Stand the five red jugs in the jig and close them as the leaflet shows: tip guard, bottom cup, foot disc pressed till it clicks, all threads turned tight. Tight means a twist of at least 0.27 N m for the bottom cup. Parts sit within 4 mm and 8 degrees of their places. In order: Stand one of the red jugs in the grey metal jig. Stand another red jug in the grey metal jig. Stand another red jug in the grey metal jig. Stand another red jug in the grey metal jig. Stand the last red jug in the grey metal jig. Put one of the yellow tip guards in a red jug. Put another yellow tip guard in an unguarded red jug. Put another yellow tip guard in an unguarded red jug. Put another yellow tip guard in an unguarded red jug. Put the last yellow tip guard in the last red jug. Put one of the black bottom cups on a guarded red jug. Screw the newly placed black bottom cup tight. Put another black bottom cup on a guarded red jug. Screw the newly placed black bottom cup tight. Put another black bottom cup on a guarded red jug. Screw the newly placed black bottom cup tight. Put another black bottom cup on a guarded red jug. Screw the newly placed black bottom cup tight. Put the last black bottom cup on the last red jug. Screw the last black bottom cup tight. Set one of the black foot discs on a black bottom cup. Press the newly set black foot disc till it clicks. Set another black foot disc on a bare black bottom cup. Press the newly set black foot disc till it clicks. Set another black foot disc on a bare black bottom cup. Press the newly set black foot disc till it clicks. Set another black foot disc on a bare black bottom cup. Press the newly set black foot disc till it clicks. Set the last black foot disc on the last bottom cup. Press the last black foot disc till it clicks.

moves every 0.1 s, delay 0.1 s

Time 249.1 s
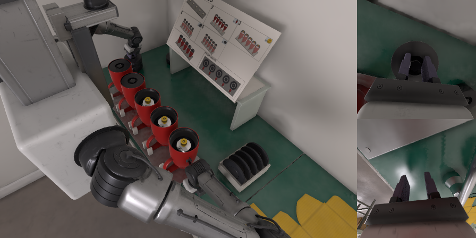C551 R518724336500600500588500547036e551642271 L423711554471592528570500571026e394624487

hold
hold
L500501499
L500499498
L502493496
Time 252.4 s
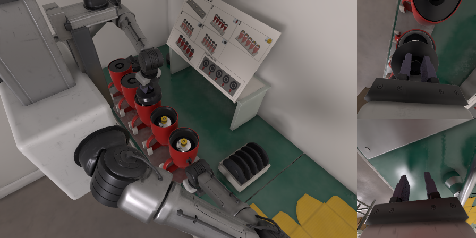C551 R518724336500600500588500547036e551642270 L464666430479596520570500571024e426601484

L492504508
L490506510
L492508508
L495510505
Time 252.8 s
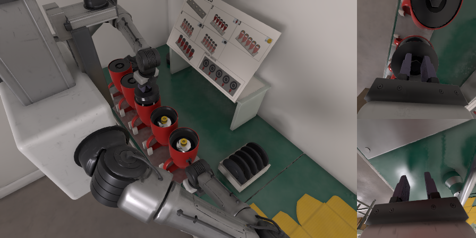C551 R518724336500600500588500547036e551642270 L461668434479596520570500571024e422603486

L498510503502500501500
L498510502503500503500
L500510499505500505500
L503511497506500506500
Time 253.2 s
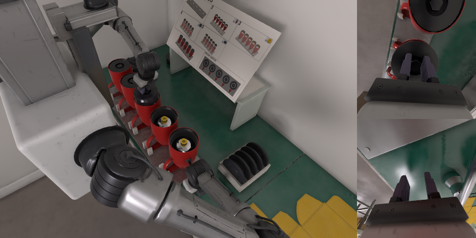C551 R518724336500600500588500547036e551642270 L459673435476594523570500571024e422605486

L503513497505500504500
L502513498502500502500
L500510500
L500507500500500500510
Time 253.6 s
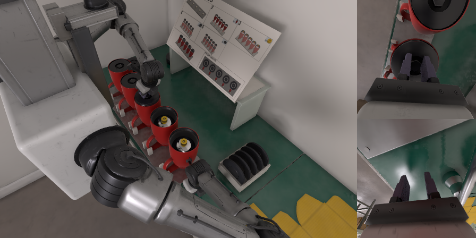C551 R518724336500600500588500547036e551642270 L461679434471592528570500571024e430609483

L500504500500500500504
hold
hold
hold
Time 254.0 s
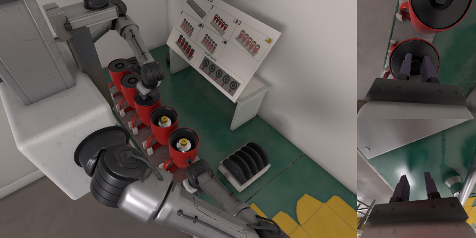C551 R518724336500600500588500547036e551642270 L460680434471592528570500571029e430610483

L501499500500500500497
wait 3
L500500500500500500503
hold
hold
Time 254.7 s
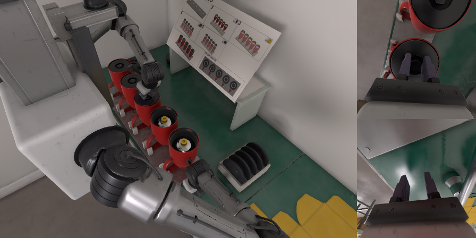C551 R518724336500600500588500547036e551642270 L461680433471592528570500571026e430610483

hold
hold
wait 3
L500499500e501497500
L500497500e501493500
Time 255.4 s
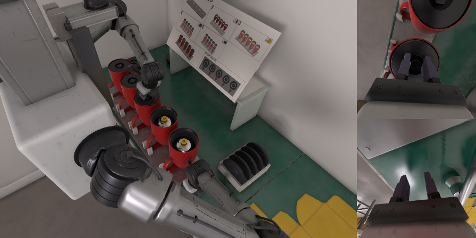C551 R518724336500600500588500547036e551642270 L461679433471592528570500571029e430609483

L500494500e500493500
L501493500e500495500
L501494500499494496540e491500503
L502499498497483488540e480503507
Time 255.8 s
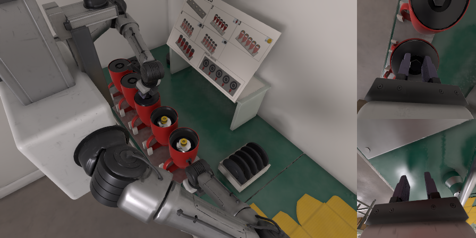C551 R518724336500600500588500547036e551642271 L461677433472592527568499574029e429607484

L502503497494474482540
L504502497492468480540
L505503497491467481540
L505505496490468483533
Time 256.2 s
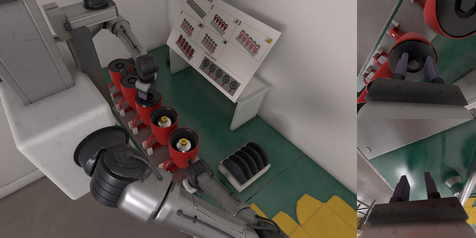C551 R518724336500600500588500547036e551642271 L462678432491599509530495595048e415611487

L502506496491476488500
L501506498
L501505500499497499500
L501506500
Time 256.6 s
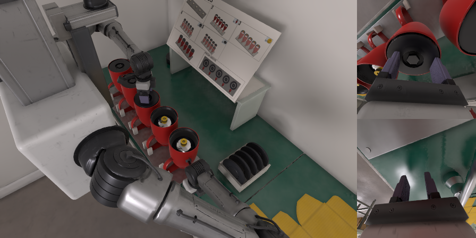C551 R517724336500600500588500547036e551642270 L463680431500600500508500600071e408615488

L500506499500506500500
L499506497499517500500
L500505497498530500500e503496499
L500505497498542500500e503492500
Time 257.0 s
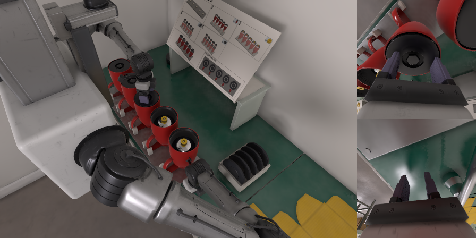C551 R518724336500600500588500547036e551642271 L463681432500600501530499595071e408614488

L499505497498549500500
L499505497499552501500
L498505497499552501500
L498505497499552501500
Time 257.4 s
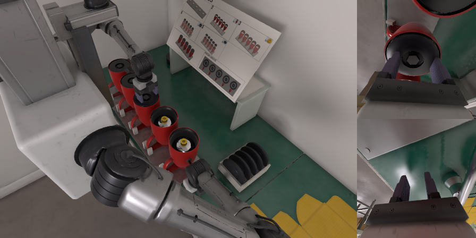C551 R518724336500600500588500547036e551642270 L464681432501600500586499552071e410611488

L497504498499552501500e504493500
L497504499499552501500e505490499
L497505500500552501500
L497505500500552501500
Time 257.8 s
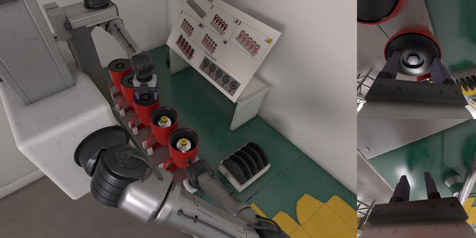C551 R518724336500600500588500547036e551642270 L463681431501600499599499488071e411608488

L498505501501552501500
L498505502501552501500
L498505503501552501500e507492498
L498505502502552501500e508490499
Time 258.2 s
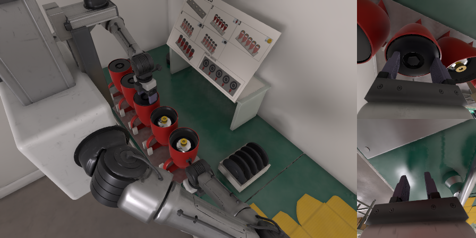C551 R518724336500600500588500547036e551642270 L463681431501600498565498424071e412605488

L498505502502552501500e509491498
L498505502502552501500
L498505503502552501500
L498505503502552501500
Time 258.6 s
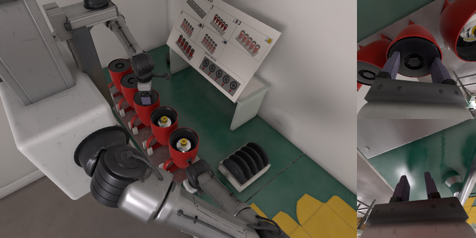C551 R518724336500600500588500547036e551642271 L463681430501600498485499401071e415600487

L499505504502546501500
L499505504502536501500
L499505504503524500500
hold
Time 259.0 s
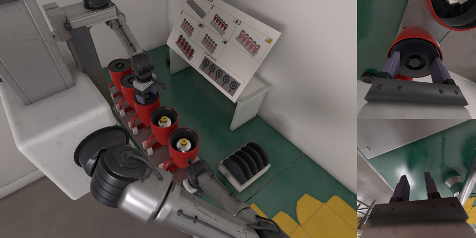C551 R518724336500600500588500547036e551642271 L463681430500600498439498420071e415598487

hold
L500505504503501501500
hold
hold
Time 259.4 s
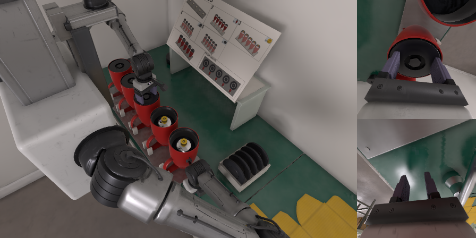C551 R518724336500600500588500547036e551642271 L463681430500600498435498424071e416598486

L499501503
L499498503502498500500
L500497503502488500500e501497499
L500498501502475500500
L500500500501459500500
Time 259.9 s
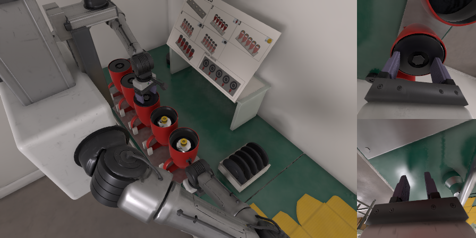C551 R518724336500600500588500547036e551642271 L463680431500600500445500416070e416597486

L500500500501447500500
L500500500501442500500e495508503
L500500500500441500500
L500501500500441500500
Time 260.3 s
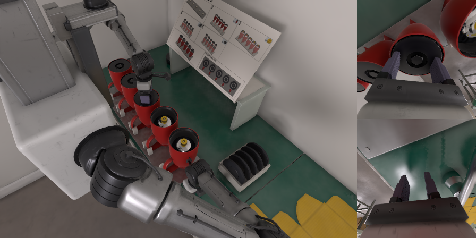C551 R518724336500600500588500547036e551642271 L463680431499600500508500400070e414600487

L500500500500440500500e496507501
L500500500500440500500
L500500500501441500500
L500501500501441500500
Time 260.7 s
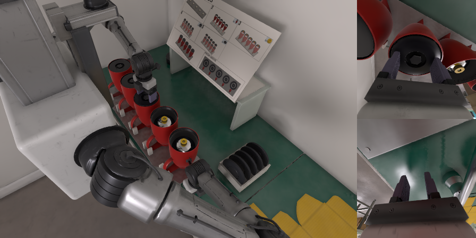C551 R518724336500600500588500547036e551642270 L463680431500600499588500452070e412605488

L500500499500441500500
L500500500500440500500e496506501
L500500500500441500500
L501501500500441500500
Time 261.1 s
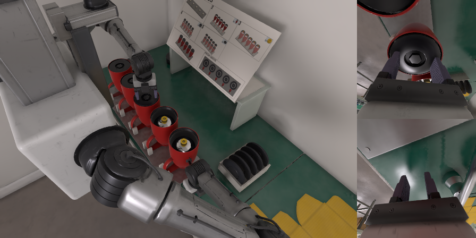C551 R518724336500600500588500547036e551642270 L463680431500600499593500537070e410609488

L500501500500441500500
L500500500500440500500e498508499
L500500500500441500500
L500500500500441500500
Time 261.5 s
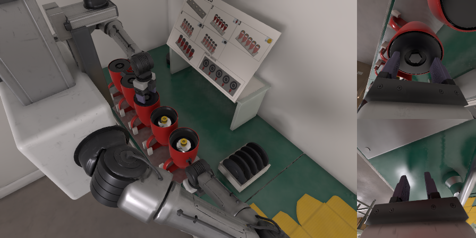C551 R518724336500600500588500547036e551642271 L463680431501600499542500591070e409612488

L500500500500441500500e497507500
L500501500500441500500
L500500500501441500500
L500500500500440500500e499507499
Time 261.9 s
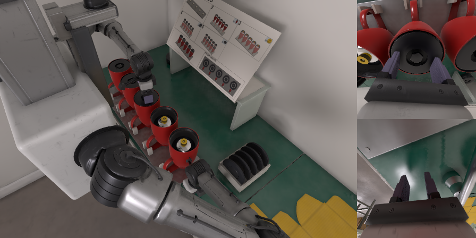C551 R518724336500600500588500547036e551642271 L463680431501600500448500585070e407616488

L500500500500442500500
L500500500500452500500
L500501500500465500500
L500504500500481500500
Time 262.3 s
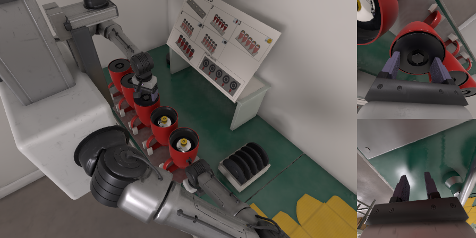C551 R518724336500600500588500547036e551642271 L463680431500600501405500531070e407618488

L500507500500495500500
L500506499500508500500
L500504500500519500500
L500504500500535500500e503494500
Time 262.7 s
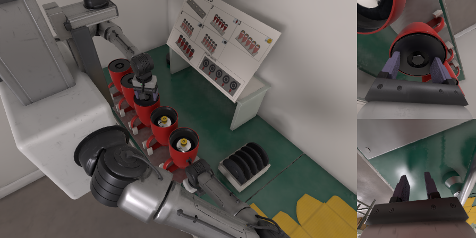C551 R518724336500600500588500547036e551642271 L463681431500600500402500519070e406620488

L499504500500548500500e502492501
L499504500500554500500e504492500
L500504501500555500500
L500504501500556500500
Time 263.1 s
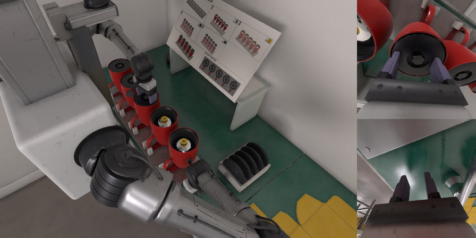C551 R518724336500600500588500547036e551642271 L463681431501600500431501572070e407617488

L500504501501555500500
L500504501501555500500e505494500
L500504501501556500500e504491501
L500504502500556500500e504492500
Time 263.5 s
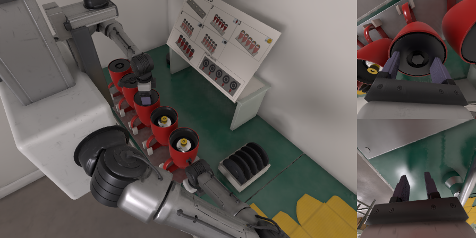C551 R518724336500600500588500547036e551642271 L463681431500600499504501600071e409614488

L500504502500555500500e504491500
L501504502501554499500
L501504501501555500500
L500504501501556500500
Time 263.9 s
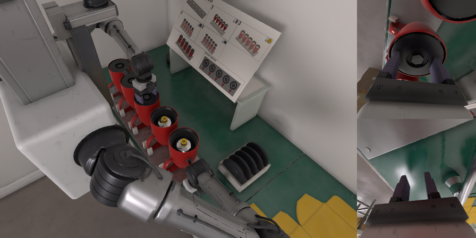C551 R518724336500600500588500547036e551642271 L463682431501600499574500567071e410610488

L500504501500555500500e505492499
L500504501500555500500e507491498
L500504501500555501500e507490499
L500504500500555501500
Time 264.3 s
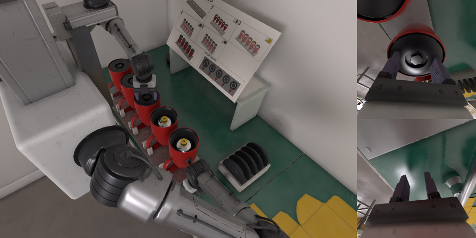C551 R518725336500600500588500547036e551642271 L463682431500600499600500493070e412606488

L500504500500555500500
L500504500500555500500
L500504500500555501500
L500504500500555501500e504499499
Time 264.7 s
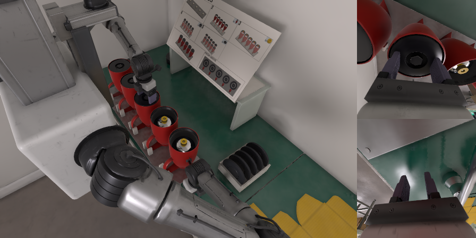C551 R518724336500600500588500547036e551642271 L463682431500600500556500417070e414602487

L500504500500554501500e502502500
L500504500500549501500
L500505500500543501500
L500505500500535500500
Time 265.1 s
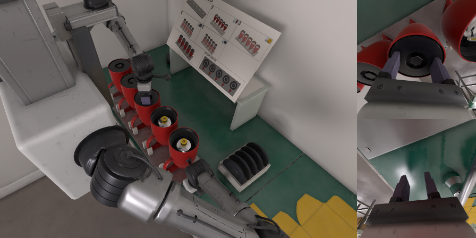C551 R518724336500600500588500547036e551642271 L463682431500600500486500401070e415601487

L500506500500528500500
L500506500501521501500
L500506500501516501500
L500507500500512500500
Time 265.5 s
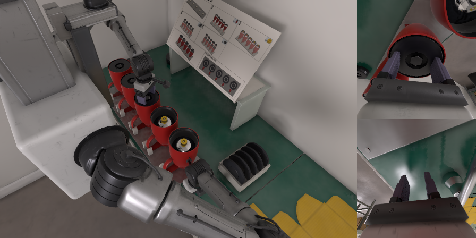C551 R518724336500600500588500547036e551642271 L463682431500600500451500413070e416599487

L500507500500509500500
L500507500501508500500
L500507500501508501500
L500507500500508501500
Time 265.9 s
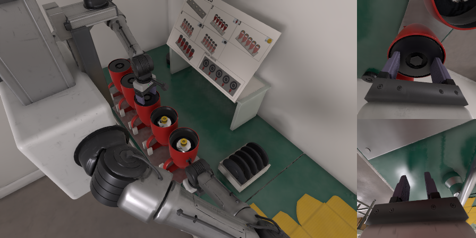C551 R518724336500600500588500547036e551642271 L463682431500600500441500419070e416599487

L500507501500507500500
L500507501500507500500
L500507501501507501500
hold
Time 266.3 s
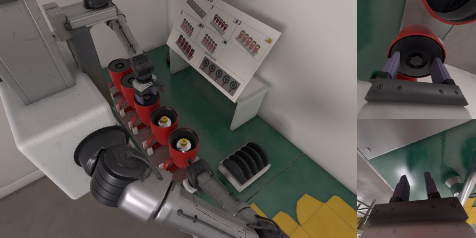C551 R518724336500600500588500547036e551642271 L463682431500600500432500427070e417598486

L500507501500502500500
hold
hold
L500502501
